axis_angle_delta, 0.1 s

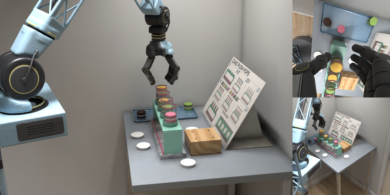R 672 297 215, 5 5 -100, 99 -11 4, 53, tips 0 -39 176, 30 37 178, 0 37 178, -30 37 178. Base. Camera -34 -1367 761, 34 88 -33, 93 -37 -4

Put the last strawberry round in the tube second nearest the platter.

position: 1.3 4.2 -5.9; rotation: -0.38 0.05 0.92 6.5; gripper: 5.3; thumb: 0.0 0.0 0.0; index: 0.0 0.0 0.0; middle: 0.0 0.0 0.0; ring: 0.0 0.0 0.0
base: 0.0 0.0 0.0
